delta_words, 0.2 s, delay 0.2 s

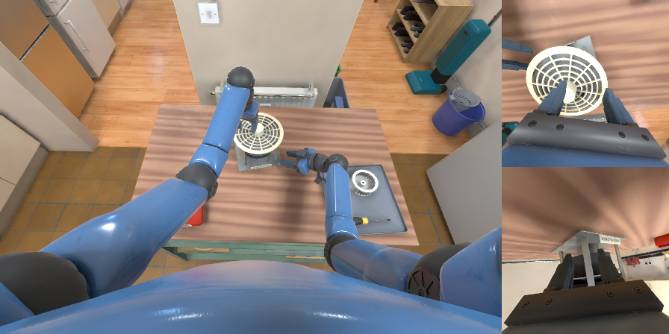R 148 807 492, -66 58 47, -58 -1 -81, 45. L -24 665 547, 2 100 8, -94 -1 34, 68. Base. Head -1 61. Camera 873, 0 87 49, 100 0 0

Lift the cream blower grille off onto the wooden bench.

R right 0 tipaway 0 L right 53 up 7 away 29 tipaway 1 cw 3 tipright 1 B500500500
